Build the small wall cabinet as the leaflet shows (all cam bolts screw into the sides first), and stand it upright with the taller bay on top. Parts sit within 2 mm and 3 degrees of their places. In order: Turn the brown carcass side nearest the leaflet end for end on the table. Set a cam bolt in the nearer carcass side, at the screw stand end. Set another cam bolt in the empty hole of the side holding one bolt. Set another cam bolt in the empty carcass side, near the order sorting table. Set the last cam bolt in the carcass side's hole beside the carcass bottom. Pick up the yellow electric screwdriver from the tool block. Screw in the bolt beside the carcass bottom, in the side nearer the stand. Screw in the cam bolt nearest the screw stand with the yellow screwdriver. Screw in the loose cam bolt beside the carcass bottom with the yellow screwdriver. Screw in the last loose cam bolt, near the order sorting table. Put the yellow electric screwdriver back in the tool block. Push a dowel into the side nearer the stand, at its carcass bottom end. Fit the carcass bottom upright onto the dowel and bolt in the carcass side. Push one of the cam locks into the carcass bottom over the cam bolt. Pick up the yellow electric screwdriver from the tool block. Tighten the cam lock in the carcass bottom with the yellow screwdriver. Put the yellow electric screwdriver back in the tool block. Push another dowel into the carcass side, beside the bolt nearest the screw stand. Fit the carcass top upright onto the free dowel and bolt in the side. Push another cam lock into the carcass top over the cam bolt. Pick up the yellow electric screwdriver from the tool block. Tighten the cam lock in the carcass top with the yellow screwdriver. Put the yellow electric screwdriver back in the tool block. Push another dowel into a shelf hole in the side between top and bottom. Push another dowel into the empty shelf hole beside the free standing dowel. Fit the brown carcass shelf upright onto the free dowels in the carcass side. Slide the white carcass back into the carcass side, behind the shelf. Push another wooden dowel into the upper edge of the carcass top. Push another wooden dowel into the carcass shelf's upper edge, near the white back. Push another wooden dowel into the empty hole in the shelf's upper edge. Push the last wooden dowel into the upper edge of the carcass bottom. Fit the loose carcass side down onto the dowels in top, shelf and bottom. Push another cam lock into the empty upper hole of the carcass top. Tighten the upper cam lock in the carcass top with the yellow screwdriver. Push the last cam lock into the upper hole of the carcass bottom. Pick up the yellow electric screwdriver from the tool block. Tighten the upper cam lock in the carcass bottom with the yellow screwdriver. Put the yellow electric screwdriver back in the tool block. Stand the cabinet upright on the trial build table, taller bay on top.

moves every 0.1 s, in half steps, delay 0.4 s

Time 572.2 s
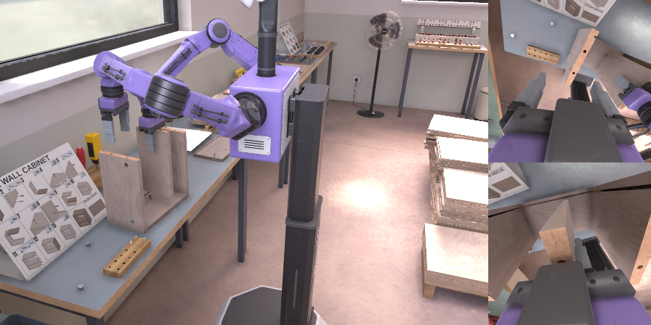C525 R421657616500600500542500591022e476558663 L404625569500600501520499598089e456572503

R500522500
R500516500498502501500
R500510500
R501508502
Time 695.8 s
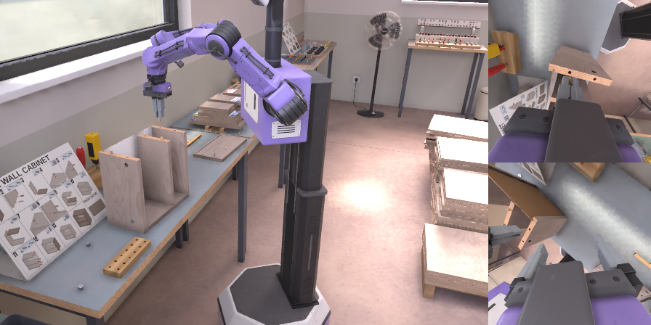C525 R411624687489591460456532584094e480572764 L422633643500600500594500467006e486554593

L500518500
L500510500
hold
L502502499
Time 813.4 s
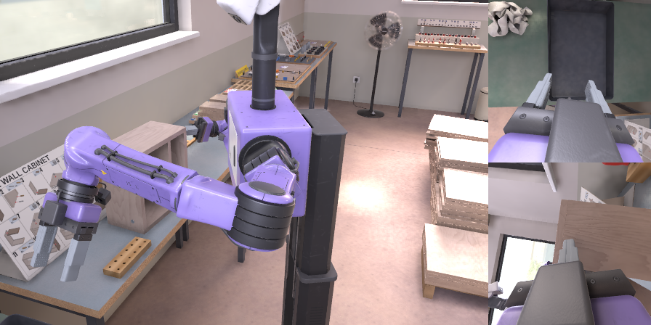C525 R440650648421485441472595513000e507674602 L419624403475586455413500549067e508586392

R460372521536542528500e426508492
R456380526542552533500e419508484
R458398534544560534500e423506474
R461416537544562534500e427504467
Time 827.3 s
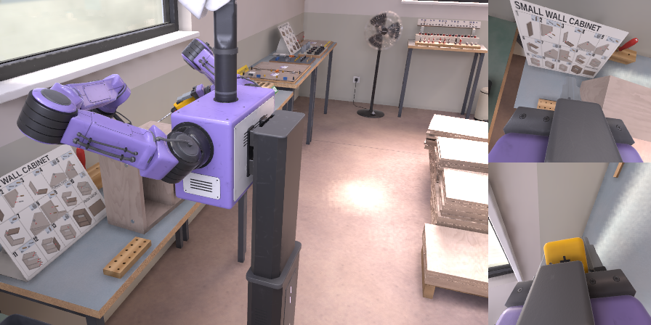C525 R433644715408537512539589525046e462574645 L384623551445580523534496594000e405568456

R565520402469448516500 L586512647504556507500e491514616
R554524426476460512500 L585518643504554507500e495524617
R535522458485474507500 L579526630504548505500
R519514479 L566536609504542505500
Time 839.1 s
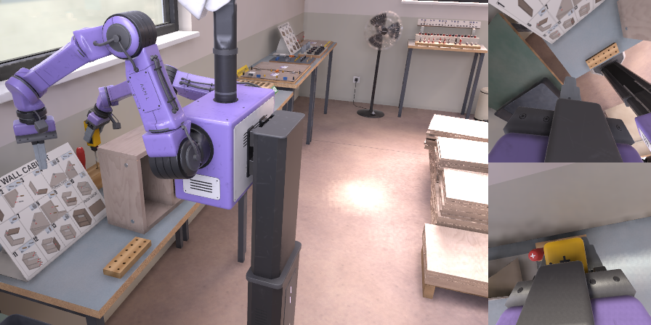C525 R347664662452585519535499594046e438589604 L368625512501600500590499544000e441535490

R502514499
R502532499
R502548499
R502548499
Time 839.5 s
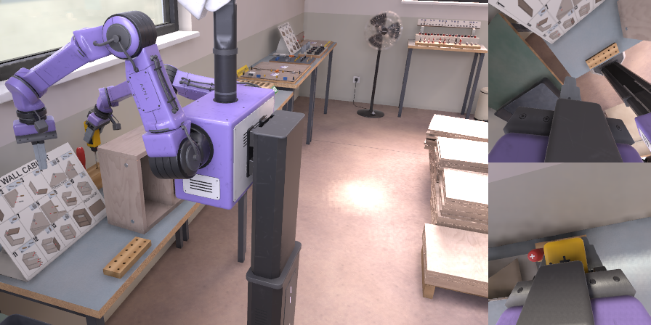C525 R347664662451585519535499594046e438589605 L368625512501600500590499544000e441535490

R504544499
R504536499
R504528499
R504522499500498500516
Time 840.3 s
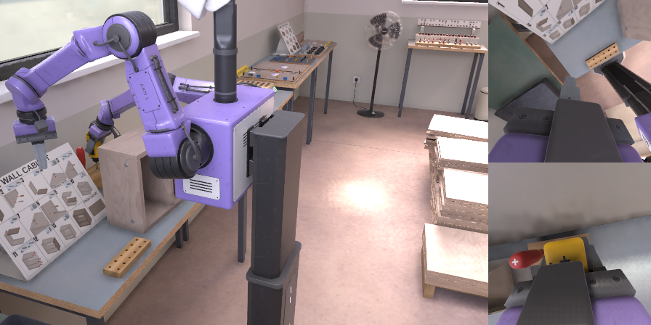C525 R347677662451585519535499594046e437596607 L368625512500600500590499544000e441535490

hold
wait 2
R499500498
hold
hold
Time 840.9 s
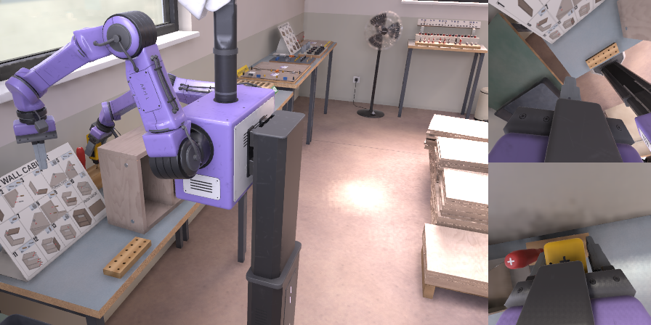C525 R347678661451585518534499594062e437597607 L368625512500600500590499544000e441535490

hold
R513474496500500500506e503464491
R528448489e509426482
R543422482e519392481
R550416478e529386487
R552410479e539388485
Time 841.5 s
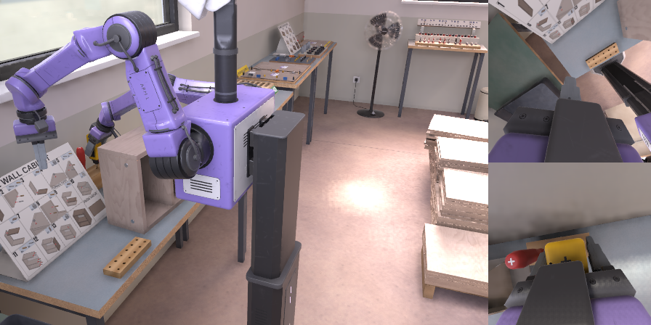C525 R347678661451585518534499594062e437597607 L368625512500600500590499544000e441535490

R550406480499500498500e541400477
R546400481e543410470
R539396484e547418475
R526404490e541438483
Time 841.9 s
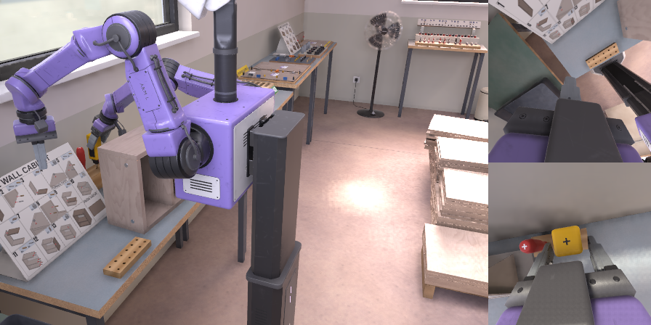C525 R353667659451585518534499594068e440582604 L368625512501600500590499544000e441535490

R513422494e531458492
R504454499e516478497
hold
hold
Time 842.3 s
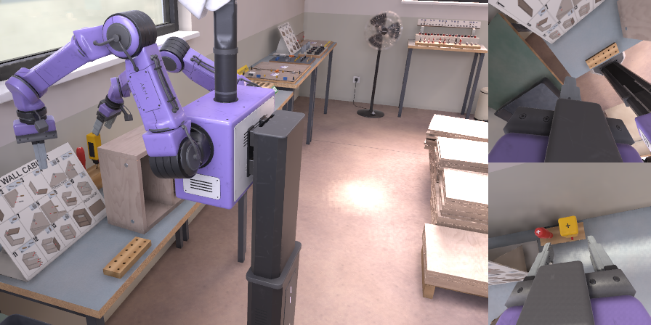C525 R361650656451585518534499594068e447565600 L368625512501600500590499544000e441534490

hold
hold
hold
Re506494513
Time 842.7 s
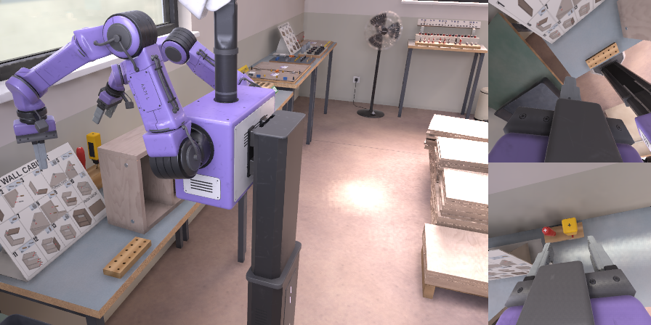C525 R363640655451585518534499594068e451559599 L369625512500600500590500544000e441534490

Re512490524
Re516486531
hold
hold
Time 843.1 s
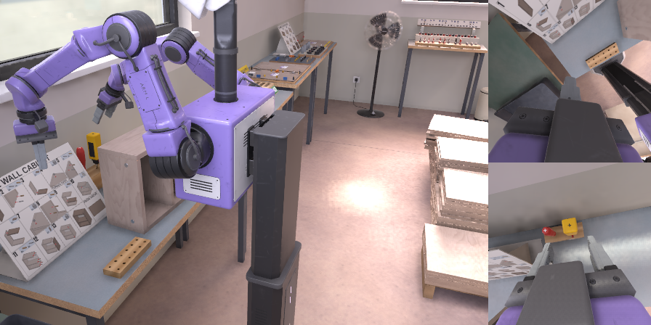C525 R363640655451585518534499594068e451559600 L369625512500600500590499544000e441534490

hold
hold
B500500495
B500500482
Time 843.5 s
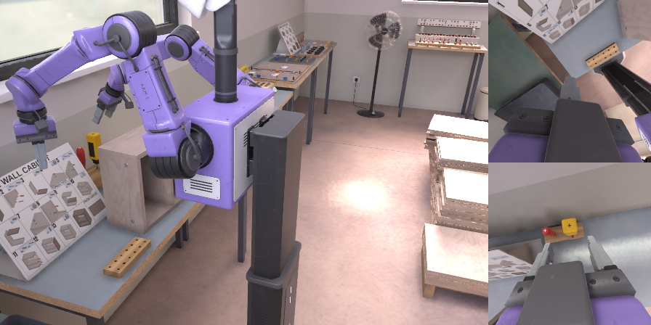C525 R363640655451585518534499594068e453557604 L368625512500600500590500544000e441535490

R503500503 B500500464
L502498506 B500500447
R504500507 L502498508 B500500436
R504500505 L502498508 B500500431
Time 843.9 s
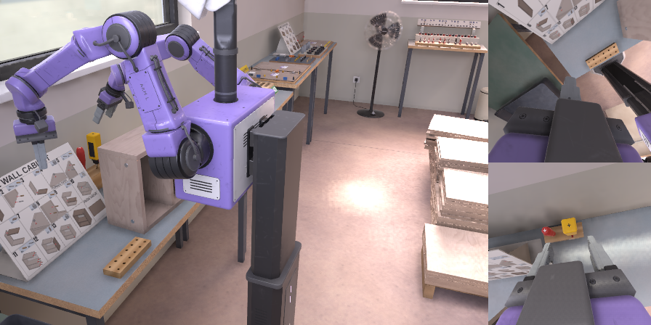C525 R363640656451585519535499594068e453557604 L368625513500600500590499543000e441535490

R503500503 B500500431
B500500437
B500500448
R499498496 B501500464
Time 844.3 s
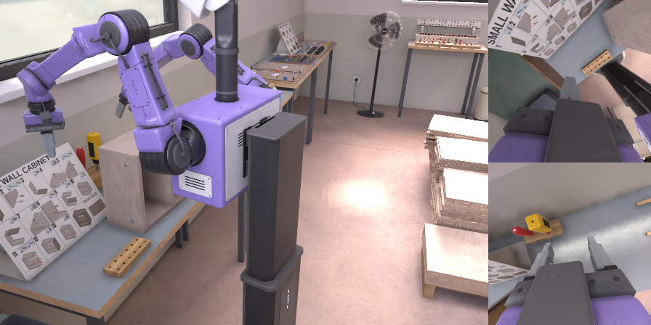C525 R384640676455585526549499587068e463557610 L367625534501600500596499528000e436535498

R497498497 L499500496 B501500481
R494500495 B495500495
R494500495 L496502495 B483500501
B468500503
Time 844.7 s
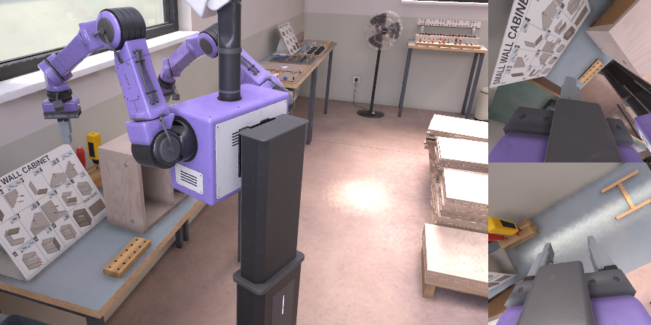C525 R411640694460585533563500578068e478557616 L369625558500600500599500512000e430535511

B454500504
L513492489 B444500504
B439499504
B440499503
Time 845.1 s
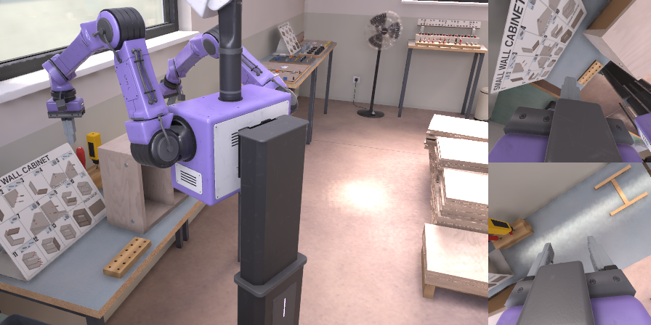C525 R416641694461586534565499576068e483557614 L371626559501600499600499509000e431535512

B445499502
B455500500
B468500500
B484500500
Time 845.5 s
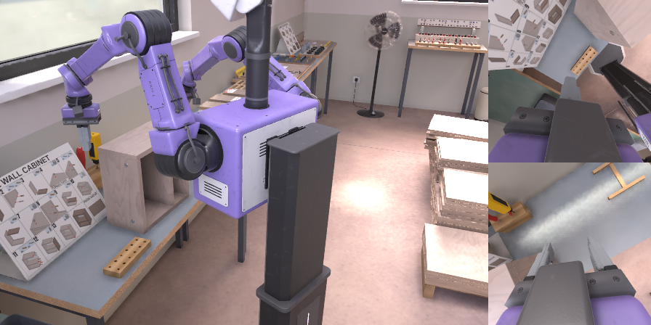C525 R434640677460585534564499577068e498557600 L390625540500600500599500510000e447535497

hold
hold
R491506505
hold
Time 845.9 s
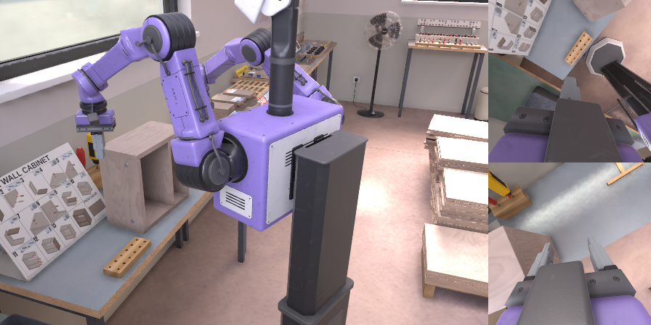C525 R446639665460585534564499577068e512557587 L403625528500600500599500510000e462535484

hold
hold
hold
hold
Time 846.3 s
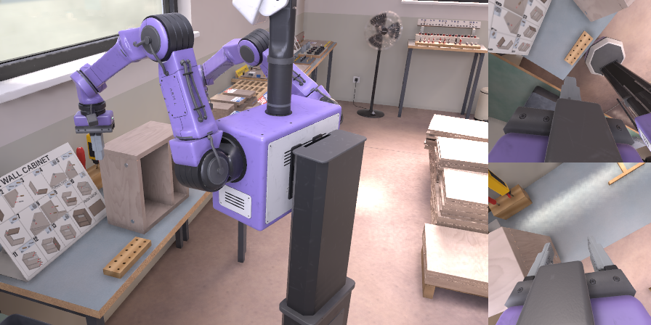C525 R444641666461586533564499577068e512557586 L401626529501600500599499510000e462535483

hold
hold
Re488506489
R503498497500500500479e483508480
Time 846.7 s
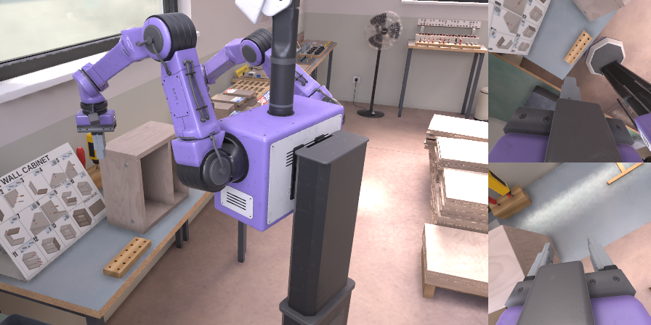C525 R445640665460585534564499577068e513557586 L402625529500600500599500510000e462535483

R516510478491510505500e493496477
R533524452479520513500e514474479
R554540420465534523500e541454485
R571550398457544528500e563442499
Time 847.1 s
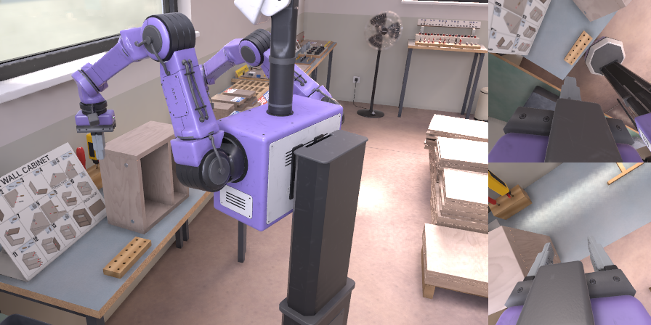C525 R445640665460585534564499577068e512558586 L402625529500600500599500510000e462535483

R577558384451550532500e578442513
R573560380448552533500e595450543
R561556393451546530500e603466566
R543546411458538526500e602484583
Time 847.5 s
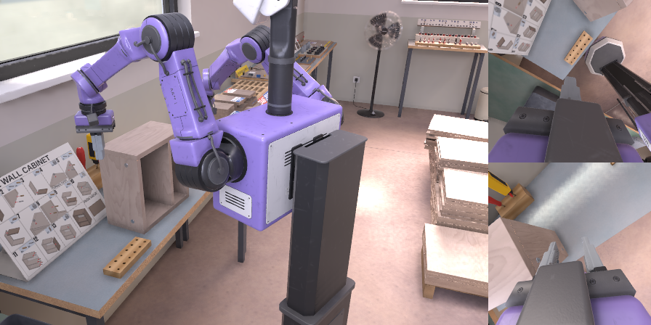C525 R453646654456586526575519563047e516552582 L402625529501600500599499510000e462535483

R535540424464532520500e584500574
R530540421462534520500e530502528
R529548407455540525500e471504482
R521552399451548530500e435510466
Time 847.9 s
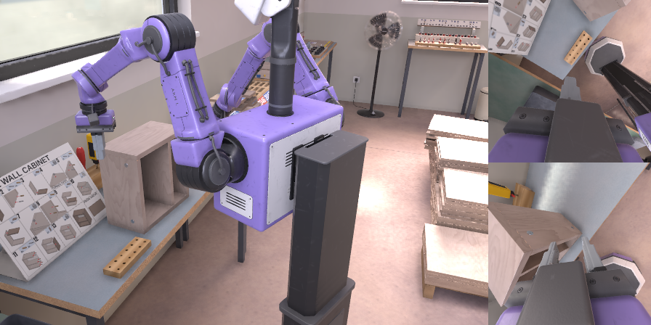C525 R464655635446583516582548531047e534545592 L402625529501600500599499510000e462535483

R512556398449554533500e431526482
R500556401450554535500e434540504
R489558407448554535500e436556522
R478558410448554533500
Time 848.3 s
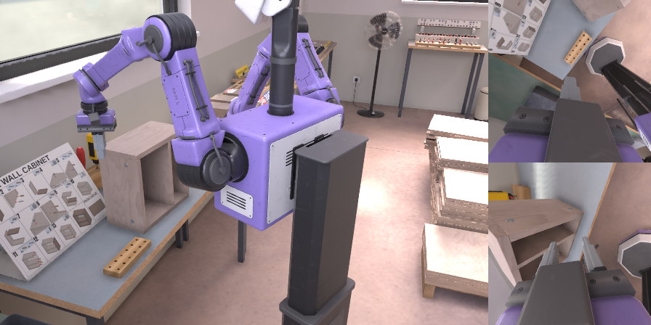C525 R469662622439579509579561503047e536545594 L402625529500600500599500510000e462535483

R463556411446554534500
R447556412448552533500
R433556414448552535500e432614532
R422556418448552535500e433622519
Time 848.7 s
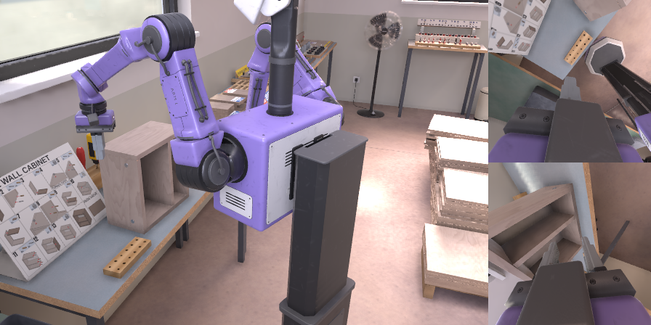C525 R468673603426566509556569454047e521554595 L402625529500600500599500510000e462535483

R411556419446554536500e435630508
R400556422446554536500e442634497
R392556425446552536500e448640483
R387556429448550535500
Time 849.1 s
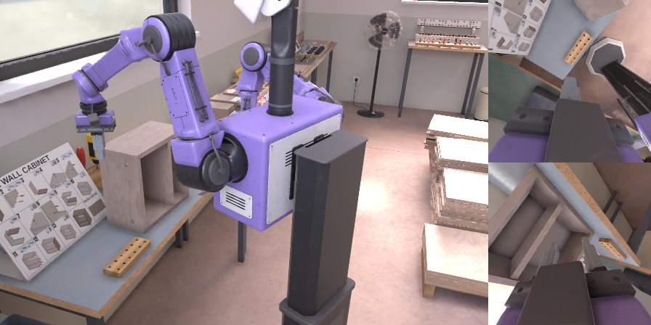C525 R459682590418556514527559424047e513567600 L402625529500600500599500510000e462535483

R386552431449548533500
R397546438455544529500e483632467
R416536453464534524500e495614472
R440524471476524516500e502582480
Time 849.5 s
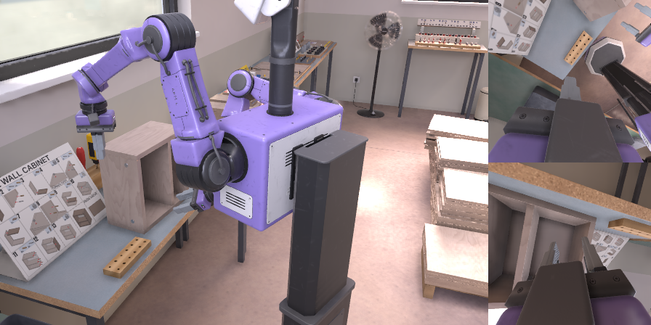C525 R442692576414544526489533406047e502591600 L402625529500600500599500510000e462535483

R466512486488512510500e502542487
Re500514494
hold
hold
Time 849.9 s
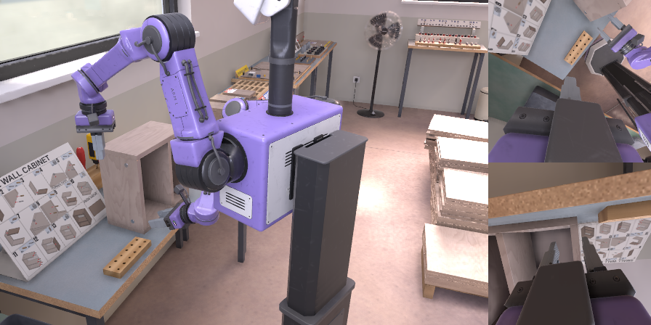C525 R426701566416539537461504408047e498614594 L402625529500600500599500510000e462535483

hold
hold
hold
R498500501
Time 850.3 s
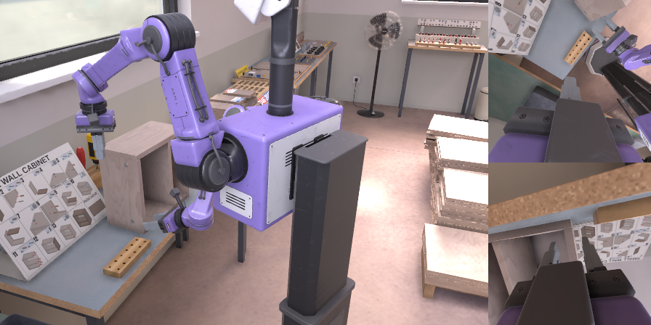C525 R423702565416538539458500409047e498619592 L402625529500600500599500510000e462535483

hold
R498500501
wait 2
R476498512498500501492
R453498523
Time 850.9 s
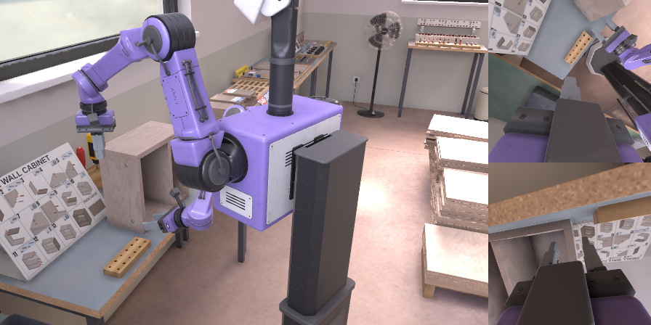C525 R423702565416538539458500409047e498619592 L402625529501600500599499510000e462535483

R435498533
R431498532
R438498530
R447496525
R458498520
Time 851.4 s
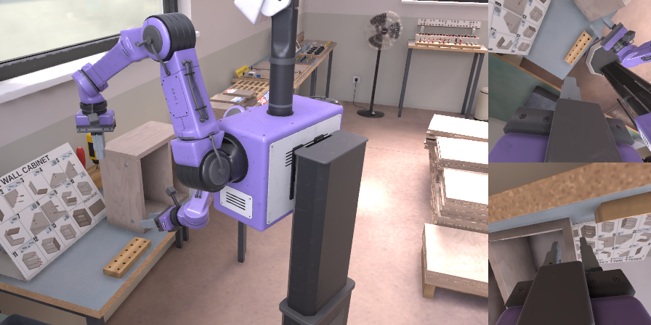C525 R418701567416538539458500409039e499620592 L402625529500600500599500510000e462535483

R465500515
R478500509
R489500506
hold
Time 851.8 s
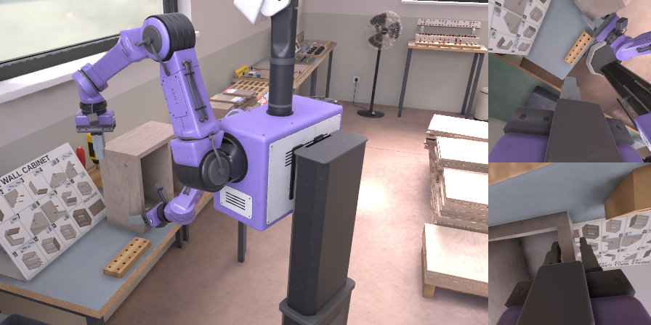C525 R407701572416538539458500409039e499622592 L402625529500600500599500510000e462535483

R500500500500500500461
hold
hold
hold
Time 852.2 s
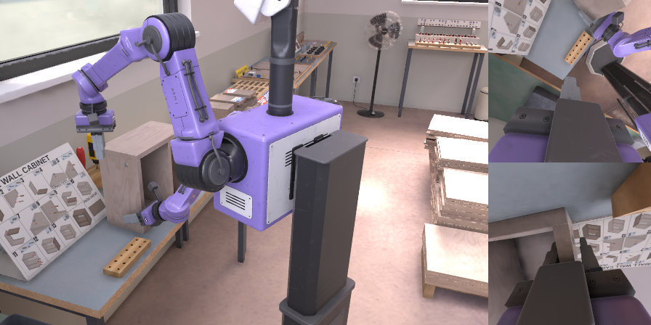C525 R403701574416538539458500409039e499624590 L402625529500600500599500510000e462535483

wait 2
R504476505491500505500
R506452511482500508500
R507426517474500512500
R509416522471500513500
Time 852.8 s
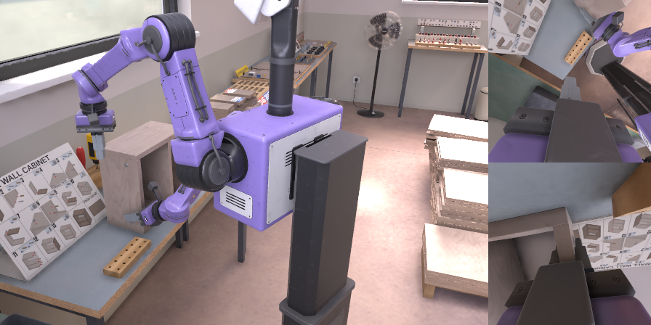C525 R403701574416538539458500409022e499624590 L402625529500600500599500510000e462535483

R513416527471500513500
R512418530471500513500
R513422534471502513500
R511426536473502513500e540460554
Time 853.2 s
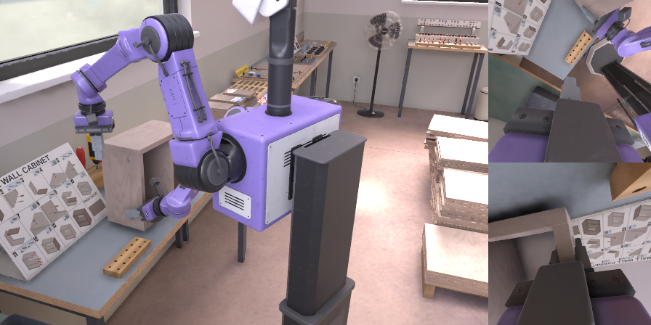C525 R404696575415538536458492409023e500620595 L401626529501600500599499510000e462535483

R515426539473502515500
R515428541473502515500
R518430545473502515500
R519434546473502515500
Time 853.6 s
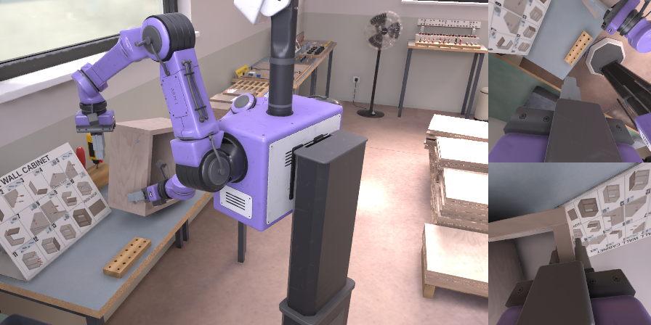C525 R406683579412537529460474412023e506613607 L402625529501600500599499510000e462535483

R520436550473502515500
R521438552473502515500
R521442554473502515500
R522446556473502515500
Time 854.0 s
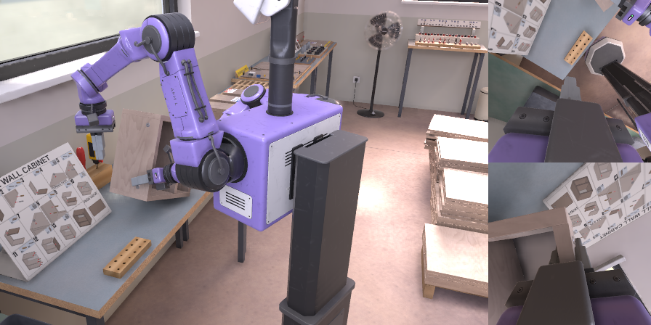C525 R409672585409535523463457418023e515607616 L402625529501600500599499510000e462535483

R522450558473504515500
R522452558475504514500
R525456559474504512500
R526458561474504512500
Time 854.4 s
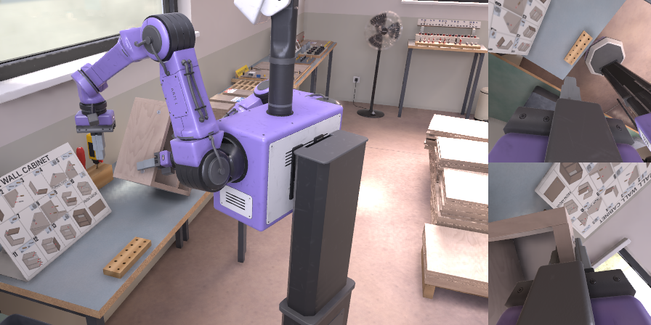C525 R413662593407531517467441426023e526605624 L402625529501600500599499510000e462535483

R526462563474504512500
R526466561474504512500
R528470562474504512500e566538509
R528474562474504512500e571550505
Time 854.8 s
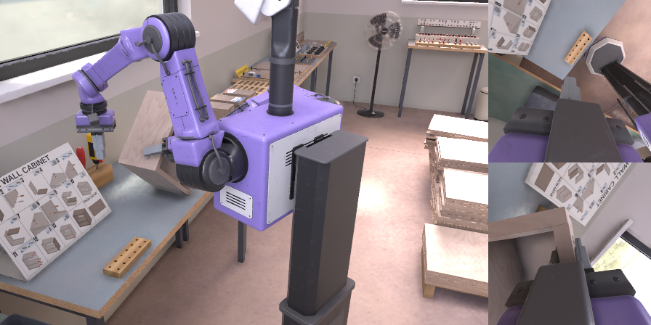C525 R417653603404527513472428437023e539606630 L402625529501600500599499510000e462535483

R529476564474504512500e569560499
R529480564474504512500e561560493
R529484564476504512500e555558489
R528488562476504512500e548552487
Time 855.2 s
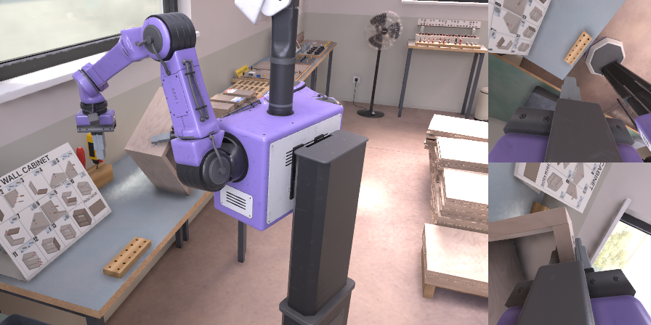C525 R422647614403521508477416450023e551609633 L402625529500600500599500510000e462535483

R528492562476504512500e543552484
R527494561476504512500e537546484
R527498559478504511500e531542484
R525500553480504509500
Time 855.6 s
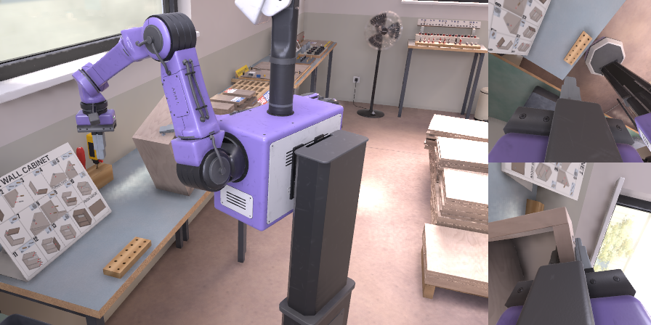C525 R427642626401515505484408465023e563619632 L402625529500600500599500510000e462535483

R521502541483504507500
R515502529489502506500
R510502520492498502500e508502498
R507498517494496500500e504478507
